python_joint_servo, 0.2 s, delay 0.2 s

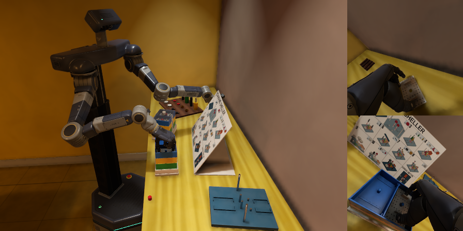R joints 56 60 -77 94 61 -67 0, 539 -202 133, -1 1 -100, 86 51 0, 35, tips 15 11 125, 15 77 125, 6 45 63, -10 43 56, -22 42 51. L joints -16 65 85 57 -87 -45 56, 622 437 43, 24 -3 -97, -11 -99 0, 46, tips 15 -5 124, 15 -89 126, 6 -43 74, -10 -40 66, -22 -40 59. Torso joints 656. Base. Camera 998 -1000 795, -41 79 -46, 89 45 -2
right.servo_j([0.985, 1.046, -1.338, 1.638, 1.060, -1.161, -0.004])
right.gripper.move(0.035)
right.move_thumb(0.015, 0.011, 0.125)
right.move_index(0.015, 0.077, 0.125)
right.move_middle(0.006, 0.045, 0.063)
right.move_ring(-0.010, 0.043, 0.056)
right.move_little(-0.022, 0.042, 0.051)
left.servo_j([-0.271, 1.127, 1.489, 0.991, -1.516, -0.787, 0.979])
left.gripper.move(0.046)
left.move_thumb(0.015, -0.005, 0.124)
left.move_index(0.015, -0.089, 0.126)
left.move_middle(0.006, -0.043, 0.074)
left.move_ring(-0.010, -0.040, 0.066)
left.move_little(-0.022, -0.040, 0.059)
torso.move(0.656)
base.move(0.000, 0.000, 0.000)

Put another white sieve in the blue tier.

right.servo_j([0.984, 1.044, -1.339, 1.636, 1.059, -1.159, -0.005])
right.gripper.move(0.041)
right.move_thumb(0.016, 0.009, 0.125)
right.move_index(0.015, 0.084, 0.125)
right.move_middle(0.006, 0.044, 0.065)
right.move_ring(-0.010, 0.042, 0.058)
right.move_little(-0.021, 0.041, 0.051)
left.gripper.move(0.047)
left.move_thumb(0.015, -0.004, 0.125)
